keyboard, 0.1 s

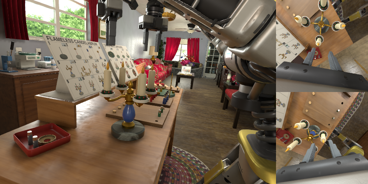R 54 -19 696, 0 100 -1, 91 1 42, 44. L -97 -28 577, 0 100 0, 36 0 -93, 43. Base. Camera 340, 2 24 97, 100 -7 0

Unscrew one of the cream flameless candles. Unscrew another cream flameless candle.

R> a6 w9 e4 L> d5 r1 s9 e4
